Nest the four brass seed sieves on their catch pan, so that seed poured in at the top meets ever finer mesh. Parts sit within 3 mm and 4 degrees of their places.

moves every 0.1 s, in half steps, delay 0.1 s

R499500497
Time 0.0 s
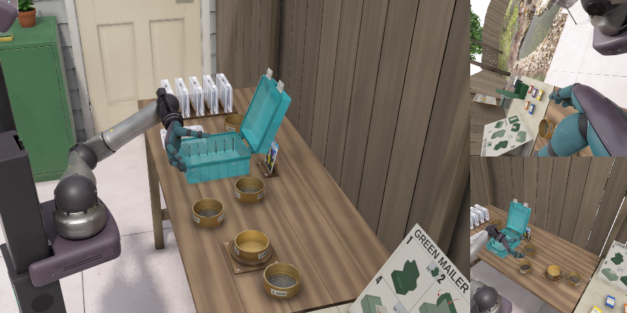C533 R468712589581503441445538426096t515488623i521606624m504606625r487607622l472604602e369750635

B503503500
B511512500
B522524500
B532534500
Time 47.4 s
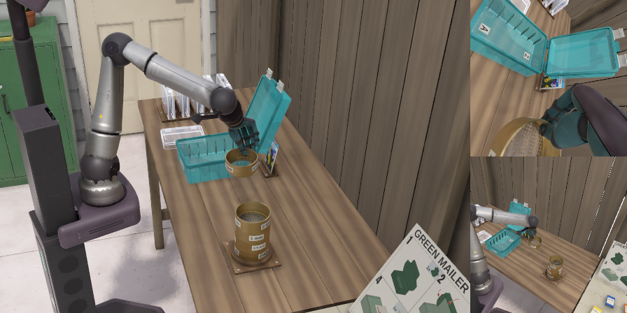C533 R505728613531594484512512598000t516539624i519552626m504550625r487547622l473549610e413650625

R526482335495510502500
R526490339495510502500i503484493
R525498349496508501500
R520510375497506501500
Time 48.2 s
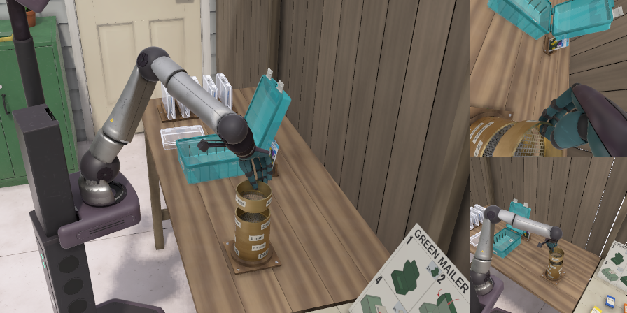C533 R513728566527594479521516597000t515539624i523550625m504551626r487547622l473549610e439656613

hold
R498498499i499487495r501498499
hold
hold
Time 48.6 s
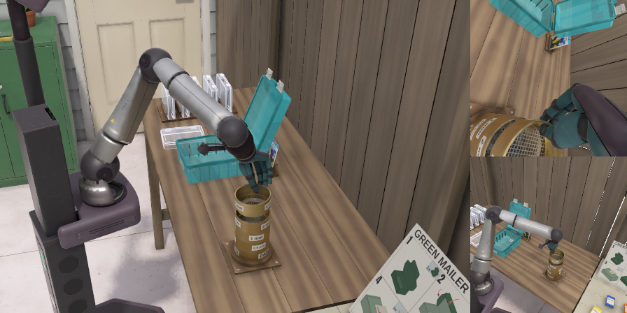C533 R513729564527594478521516596000t515539624i521552626m504551625r488545620l473549610e440657612

R500502500499500504500
R500508500498500506500
R500512500497500508500
R500514500
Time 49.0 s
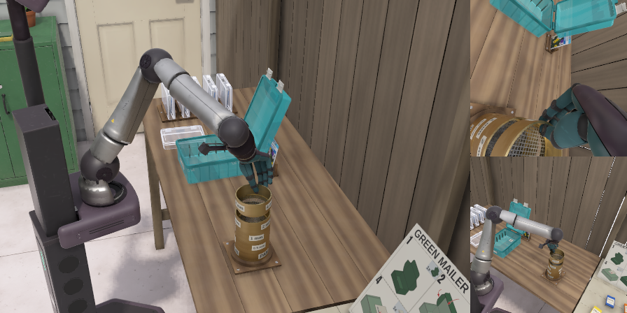C533 R513729564526594478521517596000t515539624i522551626m504551625r488545621l473549610e441657613

R498512499
R498512499
R498514499
R498514499
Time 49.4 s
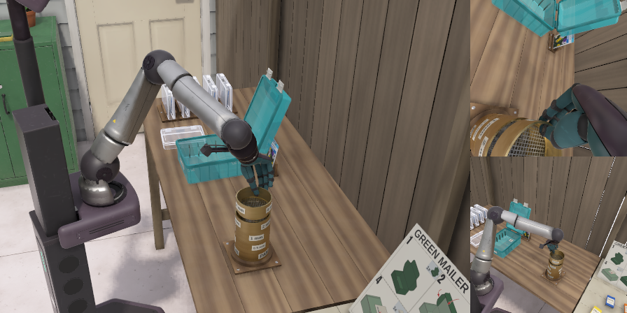C533 R513731564524594477520518596000t515539624i522551626m504551625r488545621l473549610e442658613

R497514501
R497512501
R497512501
R497512501t503521491m501496498
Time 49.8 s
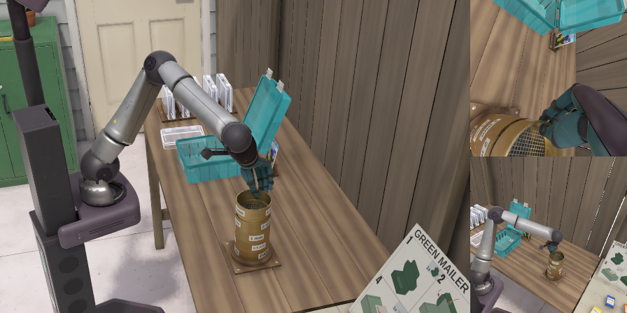C533 R513734565524594477520518596000t515539624i522551626m504551625r488545621l473549610e443659613

R498510499
hold
R498498499
hold
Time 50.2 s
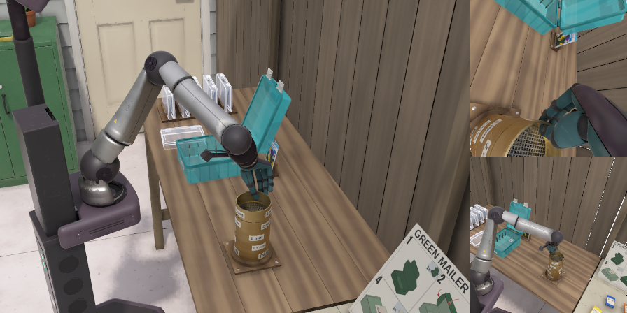C533 R513735565524594477520518596000t516539624i522551626m504550625r488545621l473549610e444659613

hold
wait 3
R494498498
R494500500t502516494i498490496m500497499
Rt501505499i499497499m500499500
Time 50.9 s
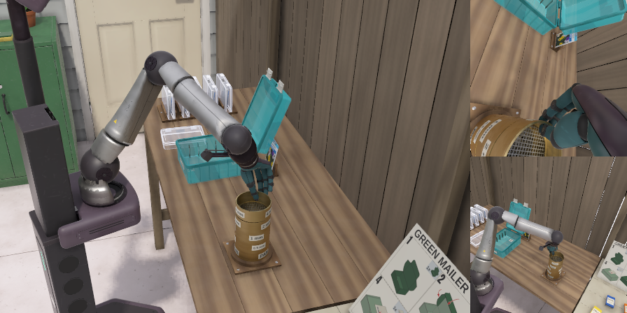C533 R513735565524594477520518596000t516539624i522551626m505551625r488545621l473549610e443659613

Rt500499500i500501500m500501500r500501500l500501500
R496500499t500497500i501503500m500503500r500504500l500504500
Rt500496500i501505500m500505500r500506500l500505500
Rt500492500i501514501m500510500r500515502l500511500
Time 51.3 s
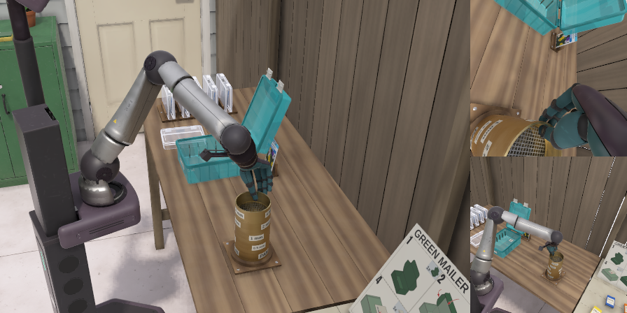C533 R513735565524594477520518596000t516537624i522552626m504551626r488545621l473550610e443659613

Rt500495500i499509500m500508500r500512501
Rt500499500i498504499r500510500
Rl500505500
hold
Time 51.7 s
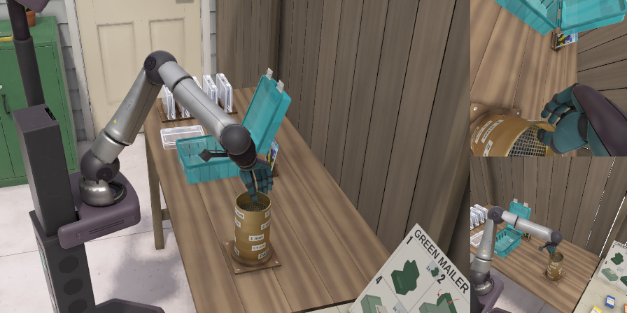C533 R513735565524594477520519596016t515531624i522562626m504561625r488560621l473561610e443659613

R498494499t500498500i500503500m500503500r499504500l500505500
R498478499
R498456499
R494424500
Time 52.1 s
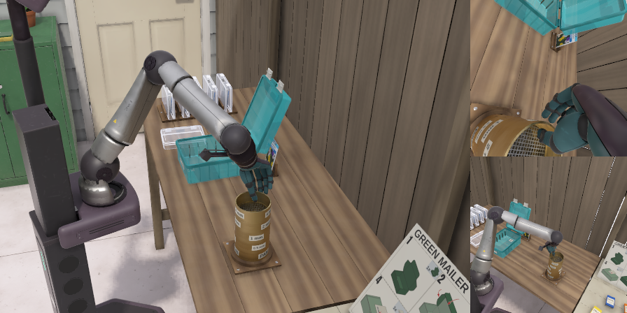C533 R513735565524594477520519596018t515531624i521564625m504563625r487564621l473566610e443659613

R487402502
R463400508
R440414512
R431440513
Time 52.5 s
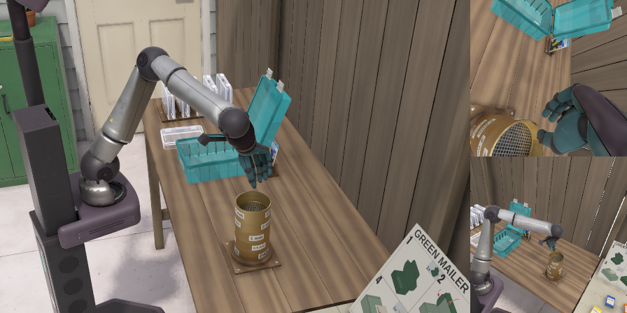C533 R512723565524594477520519596020t515530624i521565625m504564625r487565621l473567610e437655613

R439462510
R462482505
R480492503
hold
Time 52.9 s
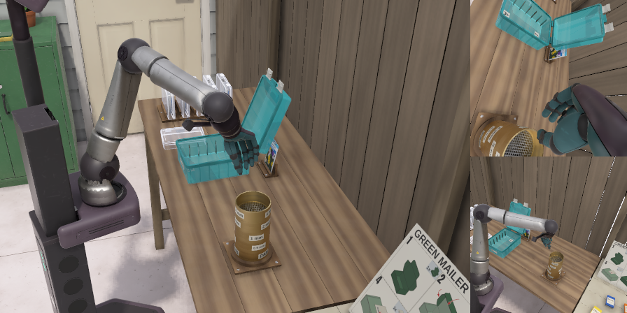C533 R501713567524594477520519596020t515530624i521565625m504564625r487565621l473567610e425650613

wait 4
R498500499
R497500501
hold
hold
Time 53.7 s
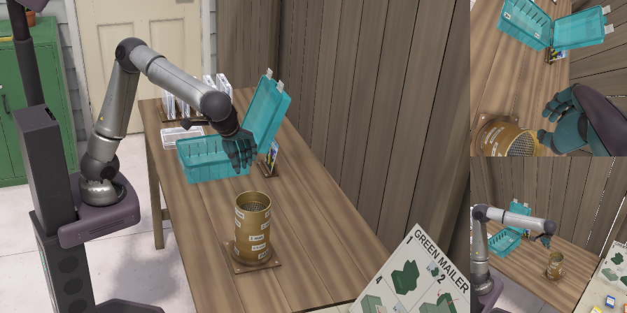C533 R500713568524594477520519596020t515530624i521565625m504564625r487565621l473567610e424649613

hold
hold
hold
hold
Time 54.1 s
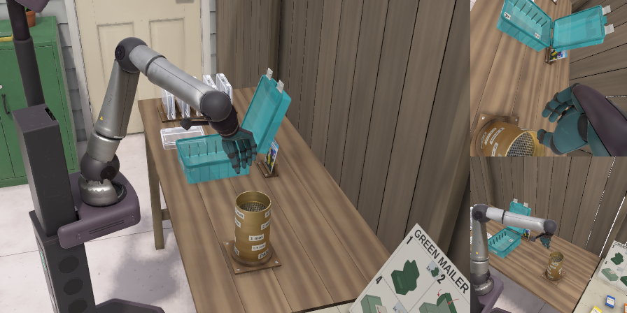C533 R500713568524594477520519596020t515530624i521565625m504564625r487565621l473567610e424649613

hold
hold
hold
hold
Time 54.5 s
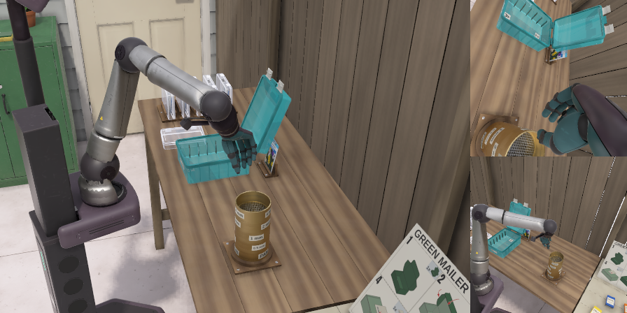C533 R500713568524594477520519596020t515530624i521565625m504564625r487565621l473567610e424649613

done
